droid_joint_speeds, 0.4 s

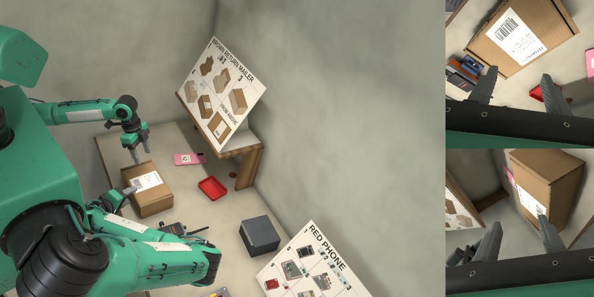R joints 48 4 -115 111 -24 -93 22, 371 140 158, 84 36 -41, -46 7 -88, 50. L joints 20 47 -30 120 59 -89 -17, 487 253 201, 14 -26 -96, 87 49 -1, 60. Torso joints 808. Camera 46 -576 1106, 54 52 -67, 77 -63 13

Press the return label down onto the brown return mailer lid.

done
